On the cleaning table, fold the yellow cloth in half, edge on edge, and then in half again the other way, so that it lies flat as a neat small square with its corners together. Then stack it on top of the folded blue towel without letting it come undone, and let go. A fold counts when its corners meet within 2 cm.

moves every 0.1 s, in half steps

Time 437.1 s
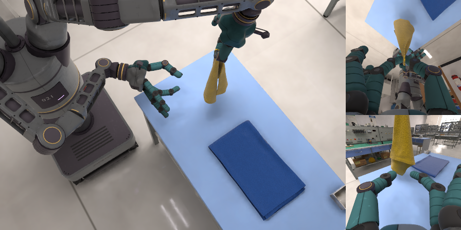C568 R486860434598514484484500401044t500462732i537664707m500535735r463664706e359816349 L533784427475597506479501402000t500517733i537376732m500489735r463376732e443698411

hold
hold
hold
hold
hold
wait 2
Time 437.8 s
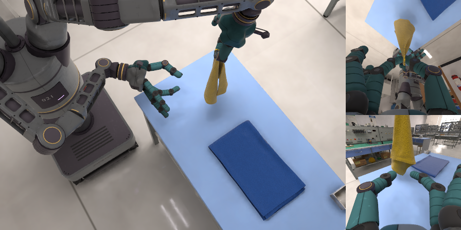C568 R486860434598514484484500401044t500462732i537664707m500535735r463664706e359816349 L533784427475597506479501402000t500517733i537376732m500489735r463376732e443698411

hold
hold
hold
hold
hold
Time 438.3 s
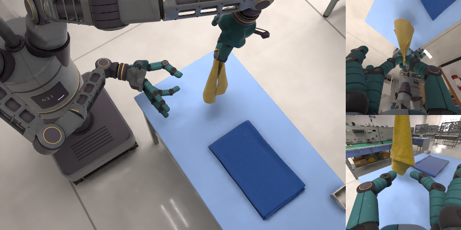C568 R486860434598514484484500401044t500462732i537664707m500535735r463664706e359816349 L533784427475597506479501402000t500517733i537376732m500489735r463376732e443698411

hold
hold
hold
hold
hold
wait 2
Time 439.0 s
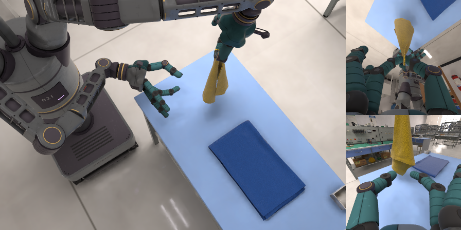C568 R486860434598514484484500401044t500462732i537664707m500535735r463664706e359816349 L533784427475597506479501402000t500517733i537376732m500489735r463376732e443698411

hold
hold
hold
hold
hold
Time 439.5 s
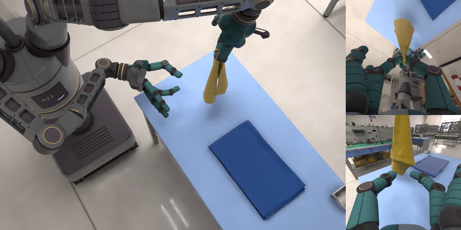C568 R486860434598514484484500401044t500462732i537664707m500535735r463664706e359816349 L533784427475597506479501402000t500517733i537376732m500489735r463376732e443698411

hold
hold
hold
hold
hold
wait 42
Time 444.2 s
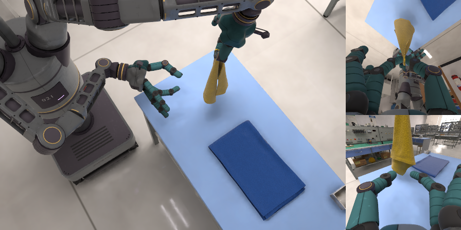C568 R486860434598514484484500401044t500462732i537664707m500535735r463664706e359816349 L533784427475597506479501402000t500518733i537376732m500489735r463376732e443698411

L496496500500504500500
L496496500500512500500
L496496500500520500500
L496494500500524500500
L495494499500530500500
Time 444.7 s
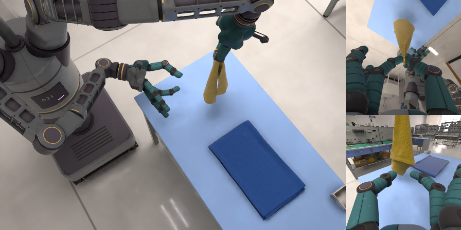C568 R486860434598514484484500401044t500462732i537664707m500535735r463664706e359816349 L533784427476597510463500407000t500518733i537376732m500490735r463376732e442698410

L495494499500534500500e496506489
L494494497500536500500
L495494499500536500500
L495496499500538500500
L495496499502538499500
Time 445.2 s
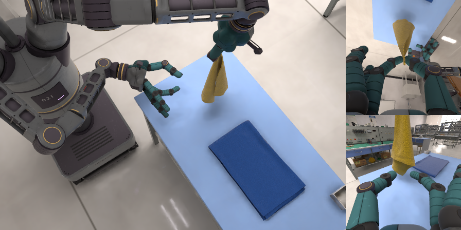C568 R486860434598514484484500401044t500462732i537664707m500535735r463664706e359816349 L533784427480597517433499426000t500517733i537376732m500489735r463376732e438695408

L495494499502536499500
L494494497502536499500
L496494500500536500500e487498489
L495494499500536500500
L493494500502536499500
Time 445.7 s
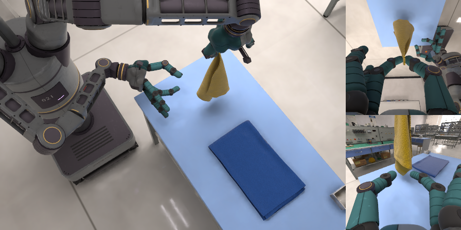C568 R486860434598514484484500401044t500462732i537664707m500535735r463664706e359816349 L533784426488597522412500453000t500517733i537376732m500489735r463376732e432691406

L495494499502536499500
L493494500502536499500
L494494501500536500500
L494494501500536500500
L496494500500536500500
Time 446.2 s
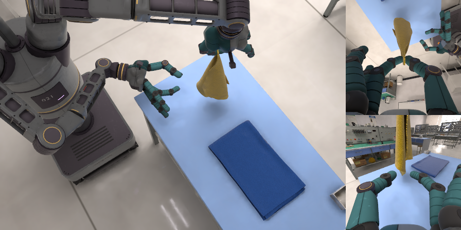C568 R486860434598514484484500401044t500462732i537664707m500535735r463664706e359816349 L532784427496597525401500486000t500517733i537376732m500489735r463376732e425684406

L495496499502536499500e482488497
L493494500502536499500
L493494500502532499500
L494494501500526500500
L496494500500520500500
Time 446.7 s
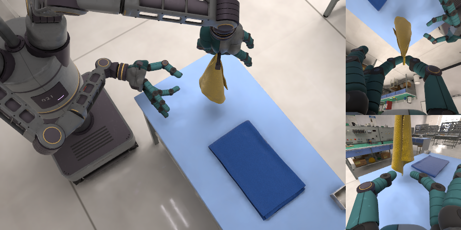C568 R486860434598514484484500401044t500462732i537664707m500535735r463664706e359816349 L532784426504597526401500514000t500517733i537376732m500489735r463376732e419677408

L496494500500514500500
hold
hold
hold
hold
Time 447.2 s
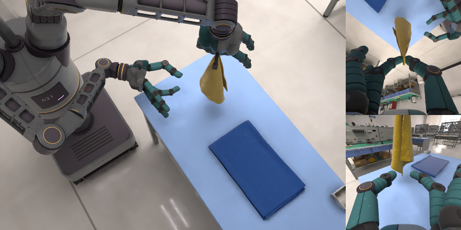C568 R486860434598514484484500401044t500462732i537664707m500535735r463664706e359816349 L532784426505597525402500521000t500517733i537376732m500489735r463376732e418676409

L497496502
hold
hold
hold
hold
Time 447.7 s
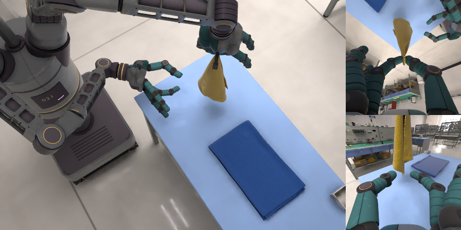C568 R486860434598514484484500401044t500462732i537664707m500535735r463664706e359816349 L532784426505597525402500520000t500517733i537376732m500489735r463376732e418676409

hold
hold
hold
hold
hold
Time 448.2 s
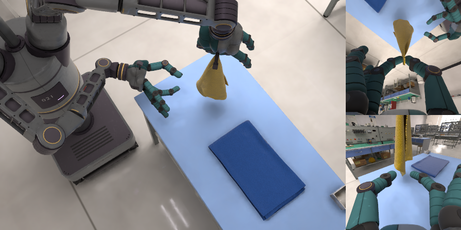C568 R486860434598514484484500401044t500462732i537664707m500535735r463664706e359816349 L532784426505597525402500520000t500517733i537376732m500489735r463376732e418676409

hold
hold
hold
hold
hold
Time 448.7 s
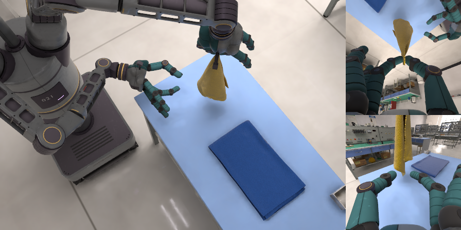C568 R486860434598514484484500401044t500462732i537664707m500535735r463664706e359816349 L532784426505597525402500520000t500517733i537376732m500489735r463376732e418676409

hold
hold
hold
hold
hold
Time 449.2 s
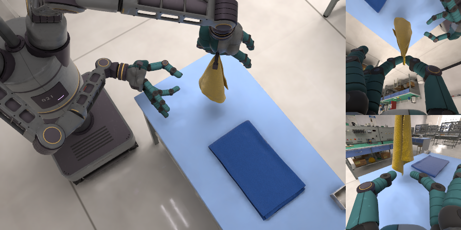C568 R486860434598514484484500401044t500462732i537664707m500535735r463664706e359816349 L532784426505597525402500520000t500517733i537376732m500489735r463376732e418676409

hold
hold
hold
hold
hold
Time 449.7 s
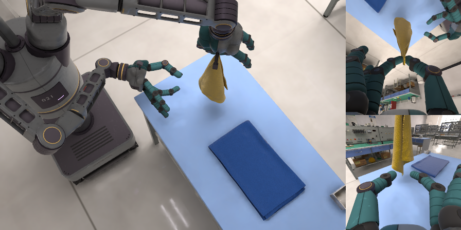C568 R486860434598514484484500401044t500462732i537664707m500535735r463664706e359816349 L532784426505597525402500520000t500517733i537376732m500489735r463376732e418676409

hold
hold
hold
hold
hold
